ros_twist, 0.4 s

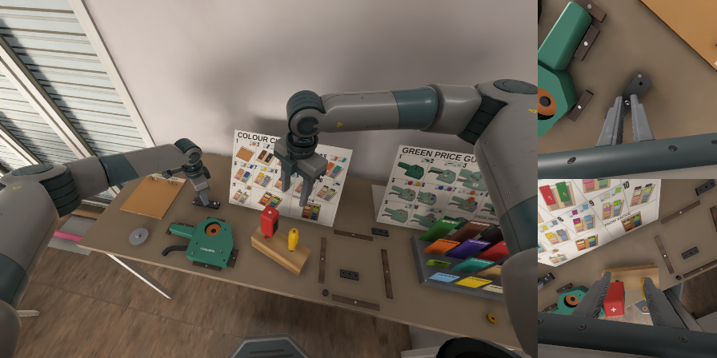R 508 -99 259, 0 0 -100, -78 -62 0, 58. L 670 220 31, 0 0 -100, 88 48 0, 13. Base. Camera 135 -4 762, 65 -4 -76, -6 -100 0

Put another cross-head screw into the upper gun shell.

right_twist: {linear: {x: 0.000, y: 0.000, z: 0.000}, angular: {x: 0.00, y: 0.00, z: 0.00}}
right_gripper: {position: 0.058}
left_twist: {linear: {x: -0.002, y: -0.002, z: 0.054}, angular: {x: 0.00, y: 0.01, z: 0.00}}
left_gripper: {position: 0.000}
cmd_vel: {linear: {x: 0.000, y: 0.000}, angular: {z: 0.000}}
